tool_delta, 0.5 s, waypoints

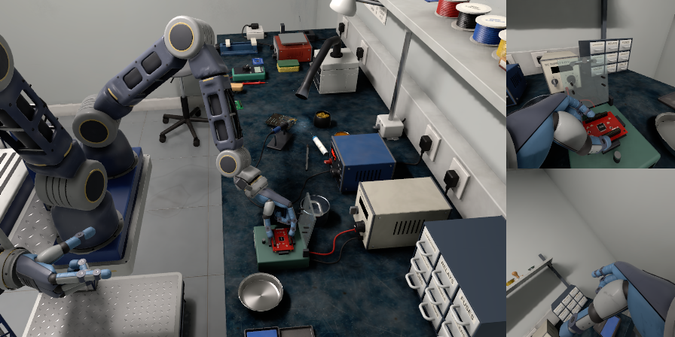R -256 489 415, 86 -3 51, 51 -1 -86, 61, tips 13 -11 103, 13 89 104, 5 37 63, -9 34 56. L 50 754 695, 5 71 -71, -100 0 -8, 25, tips 13 -13 105, 12 -63 105, 5 -38 53, -9 -36 47. Camera 809, -2 62 78, 100 3 0

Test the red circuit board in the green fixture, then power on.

R500500500500500500499t500500500i500500500m500500500r500500500 L498499504500500500485t501482497i502518496m500500500r500500500
